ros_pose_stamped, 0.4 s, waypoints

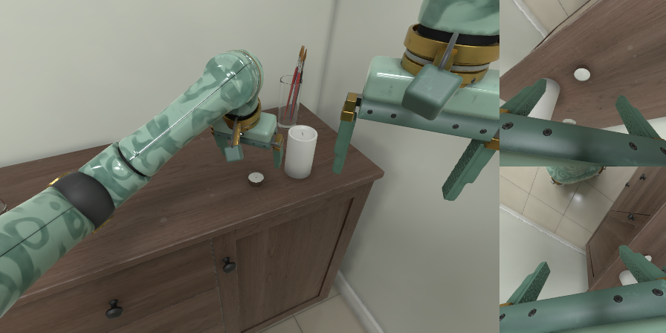R 474 -36 260, 0 0 -100, 0 100 0, 110. L 626 199 109, 34 0 -94, 1 100 1, 110. Camera 193 31 473, 71 28 -65, 37 -93 0
right_pose: {position: {x: 0.4738, y: -0.0358, z: 0.2605}, orientation: {x: 0.000, y: -1.000, z: 0.000, w: 0.001}}
right_gripper: {position: 0.1100}
left_pose: {position: {x: 0.6261, y: 0.1991, z: 0.1094}, orientation: {x: 0.003, y: 0.985, z: 0.003, w: 0.172}}
left_gripper: {position: 0.1098}

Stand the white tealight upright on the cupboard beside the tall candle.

right_pose: {position: {x: 0.4737, y: -0.0356, z: 0.2605}, orientation: {x: 0.000, y: -1.000, z: 0.000, w: 0.000}}
left_pose: {position: {x: 0.6168, y: 0.1984, z: 0.1363}, orientation: {x: 0.004, y: 0.986, z: 0.003, w: 0.167}}
left_gripper: {position: 0.1100}
